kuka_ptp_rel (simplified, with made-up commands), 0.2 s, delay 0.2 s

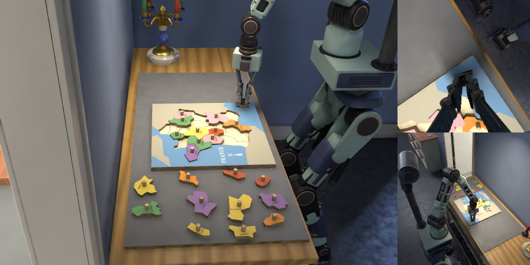R joints -30 31 -20 129 25 24 100, 391 78 867, 0 0 -100, -94 34 0, 10. Torso joints 386. Base. Camera 692 1477 1650, -8 -83 -55, -100 8 3

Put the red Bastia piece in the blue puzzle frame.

PTP_REL {A1 0.50, A2 0.63, A3 0.54, A4 -0.02, A5 0.47, A6 -0.65, A7 -0.48}
GRIP(0.0)
